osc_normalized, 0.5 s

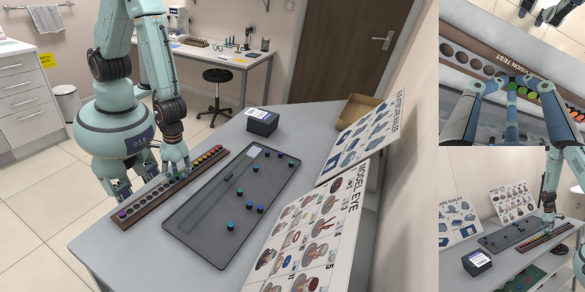R 347 -85 36, -1 0 -100, 11 99 0, 14, tips 0 -14 147, 13 8 147, -14 8 146. Base. Camera 798 -527 604, -44 69 -58, 84 55 2

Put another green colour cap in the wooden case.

[0.000, 0.000, 0.000, 0.000, 0.000, 0.000, 0.55, 0.000, -0.138, 0.023, 0.143, 0.086, 0.036, -0.128, 0.072, 0.031, 0.000, 0.000, 0.000]
